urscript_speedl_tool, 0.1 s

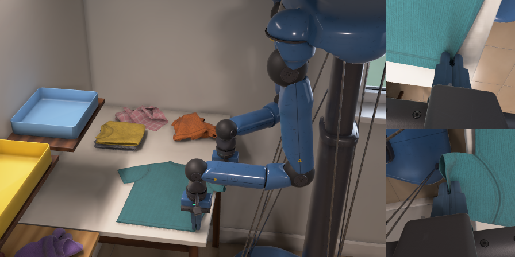R 122 1205 1639, 1 100 0, -99 1 16, 3. L 16 1212 1402, 0 100 0, 99 0 -16, 4. Base. Camera 1232, 0 51 86, 100 0 0

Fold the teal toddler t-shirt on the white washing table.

speedl(in_tool([-0.003, 0.044, -0.098, 0.00, 0.00, 0.00]), a=5) # right
rq_move(247) # right
speedl(in_tool([0.003, -0.015, -0.042, -0.08, -0.03, 0.00]), a=5) # left
rq_move(255) # left
set_base([0.000, 0.000, 0.00])
